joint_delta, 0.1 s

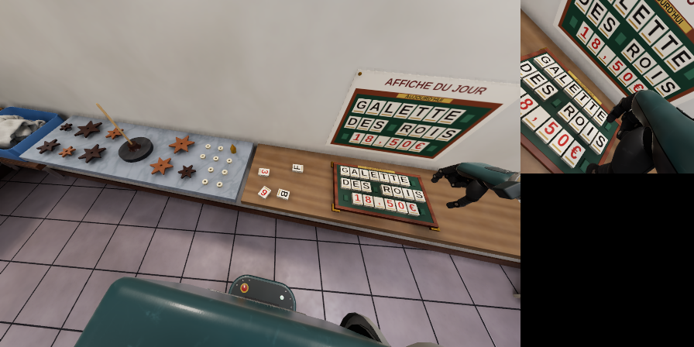R joints 100 98 -103 107 90 -49 -4, 457 -443 1035, 2 0 -100, 98 21 2, 42, tips 15 8 124, 15 85 125, 7 44 74, -10 40 66, -21 39 59. Torso joints 754. Base. Camera 121 9 1465, 55 12 -82, 21 -98 0

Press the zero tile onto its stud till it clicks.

R522502517487536444453501t500500500i500500500m500500500r500500499l500500500 B500500500
